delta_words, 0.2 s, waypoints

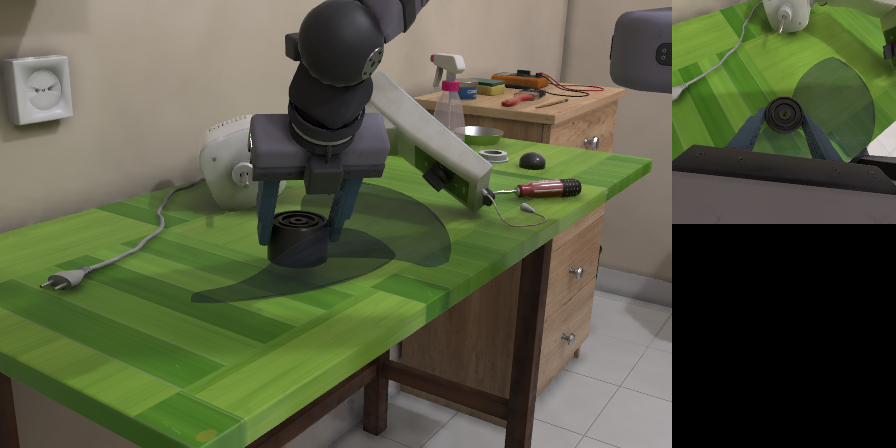R -37 273 819, -15 80 59, 97 2 23, 67. Camera 336, 0 31 95, 100 -1 0

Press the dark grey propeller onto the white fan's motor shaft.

R up 26 tipaway 0 close 10
